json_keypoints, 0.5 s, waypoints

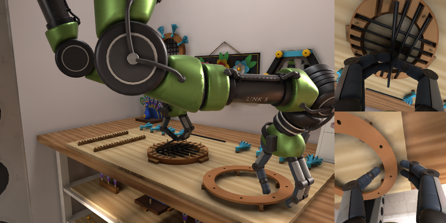R 364 -333 776, 0 0 -100, -17 -98 0, 43, tips 0 -31 145, 12 30 146, -12 30 146. L 471 59 796, 3 -10 -99, -22 97 -10, 2, tips 0 11 129, 12 -8 130, -12 -8 130. Base. Camera -182 -543 1048, 70 70 -17, 70 -71 -2
{"right": {"points": [364.3, -332.8, 895.6, 369.4, -301.5, 775.6, 358.5, -363.8, 775.6], "thumb": [0.0, -30.5, 145.0], "index": [11.5, 29.5, 146.2], "middle": [-11.5, 30.0, 146.4]}, "left": {"points": [466.5, 70.4, 915.6, 468.3, 69.0, 795.2, 472.9, 48.2, 797.4], "thumb": [0.0, 10.5, 128.6], "index": [11.5, -8.2, 129.8], "middle": [-11.5, -7.9, 130.0]}, "base": [0.0, 0.0, 0.000]}

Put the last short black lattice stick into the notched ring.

{"right": {"points": [364.3, -332.9, 895.5, 369.5, -301.4, 775.6, 358.5, -364.1, 775.5], "thumb": [0.0, -30.8, 145.1], "index": [11.5, 29.2, 146.4], "middle": [-11.5, 29.5, 146.4]}, "left": {"points": [465.3, 15.9, 908.2, 466.2, 14.9, 787.8, 465.9, -5.0, 789.6], "thumb": [0.0, 5.6, 125.9], "index": [11.5, -3.6, 127.1], "middle": [-11.5, -3.7, 128.2]}, "base": [0.2, 0.1, 0.000]}
